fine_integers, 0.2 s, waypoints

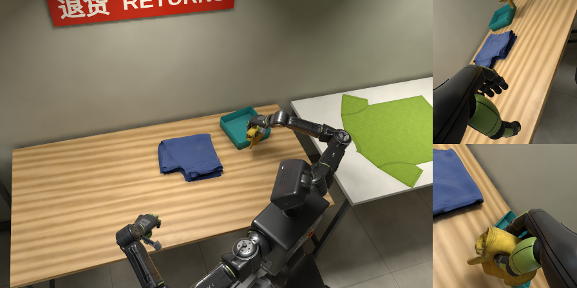R 477 -378 209, 9 -1 -100, 100 0 9, 21, tips 15 29 124, 21 65 126, 4 65 125, -13 60 122, -27 61 109. L 385 374 262, 3 -8 -100, -34 93 -9, 59, tips 15 -10 125, 21 -84 125, 4 -84 125, -13 -85 121, -28 -87 110. Base. Camera -203 784 1673, 40 -51 -77, -73 -68 8
47666,-37832,20856,21750,21715,883,2090,1481,2896,12444,2126,6452,12567,423,6519,12491,-1255,5955,12179,-2742,6087,10922,38515,37359,26192,-5485,30742,-1312,5940,1484,-971,12465,2128,-8397,12548,402,-8424,12542,-1266,-8494,12135,-2773,-8673,10966,0,0,0

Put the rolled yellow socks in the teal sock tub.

45502,-39180,20856,22153,21269,885,1867,1536,3092,12439,2114,6346,12482,421,6537,12568,-1246,5988,12143,-2800,6240,10923,38456,37331,26226,-5283,30790,-1287,5948,1463,-949,12463,2121,-8251,12548,409,-8273,12547,-1262,-8512,12136,-2769,-8620,10967,871,-520,402
